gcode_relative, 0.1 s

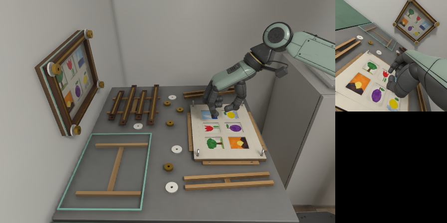R 476 -242 862, 2 2 -100, 100 -6 2, 9, tips 22 48 129, 27 81 147, 6 70 124, -15 66 116. Base. Camera 644 369 1306, 1 -81 -58, -100 1 -4

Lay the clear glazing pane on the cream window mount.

G91 G1 X0.0 Y0.0 Z0.0 A0.0 B0.0 C0.0 S12.1
M100 (index) 0.0 1.5 0.9
M100 (middle) 0.3 0.7 1.8
M100 (ring) 0.0 0.6 1.3
M100 (base) 4.2 0.0 -0.9
